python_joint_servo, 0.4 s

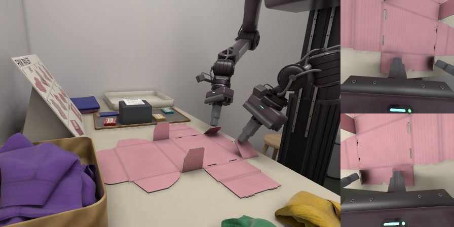R joints -21 20 -29 101 -14 -44 51, 335 -59 54, 34 32 -88, 0 -94 -34, 0. L joints -22 24 -26 102 -19 -42 55, 335 91 54, 34 -32 -88, 0 -94 34, 0. Torso joints 917. Base. Camera 788 549 290, -40 -87 -27, -91 41 4
right.servo_j([-0.360, 0.343, -0.500, 1.755, -0.243, -0.766, 0.889])
right.gripper.move(0.000)
left.servo_j([-0.378, 0.415, -0.446, 1.776, -0.325, -0.725, 0.967])
left.gripper.move(0.000)
torso.move(0.917)
base.move(0.000, 0.000, 0.000)

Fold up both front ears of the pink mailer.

right.servo_j([-0.320, 0.308, -0.547, 1.644, -0.181, -0.712, 0.848])
left.servo_j([-0.335, 0.376, -0.500, 1.666, -0.254, -0.684, 0.913])
